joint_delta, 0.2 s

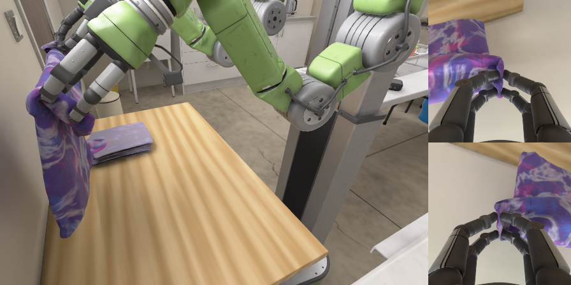R joints -9 -1 50 89 146 106 40, 647 -114 383, 76 10 -64, -32 92 -23, 0, tips 19 -9 144, 18 7 144, -18 9 144, -18 -7 144. L joints 0 -7 46 104 31 -114 -64, 599 223 384, 76 11 -64, 5 97 22, 0, tips 18 9 144, 18 -6 142, -18 -9 144, -18 7 144. Torso joints 812. Base. Camera 508 552 518, -27 -78 -57, -95 32 1

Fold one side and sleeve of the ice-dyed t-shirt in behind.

Rt499523487i500469480m500468479r500530481 L500500500500500500499500t500478487i500529482m500531480r500469480 B500500500
